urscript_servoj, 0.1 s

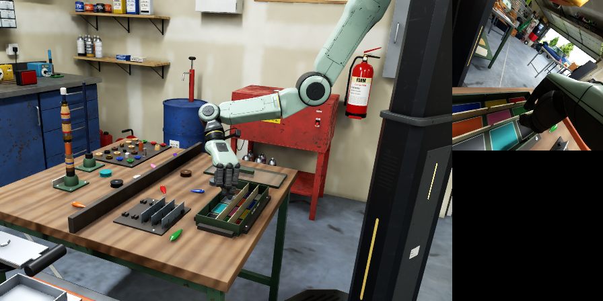R joints -53 18 59 43 -97 -117, 217 416 79, -15 8 -98, -96 22 17, 4, tips 20 40 148, 21 72 150, 8 52 89, -13 48 80. Torso joints 815. Base. Camera -627 1018 562, 78 -54 -32, -56 -83 5
servoj([-0.9236, 0.3216, 1.0313, 0.7492, -1.6855, -2.0493])
rq_move(247)
set_thumb([0.020, 0.040, 0.148])
set_index([0.021, 0.072, 0.150])
set_middle([0.008, 0.052, 0.089])
set_ring([-0.013, 0.048, 0.080])
set_torso([0.815])
set_base([0.000, 0.000, 0.0000])

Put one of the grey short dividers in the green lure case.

servoj([-0.9041, 0.2658, 1.1180, 0.8011, -1.5330, -1.8270])
set_thumb([0.019, 0.040, 0.148])
set_middle([0.008, 0.052, 0.090])
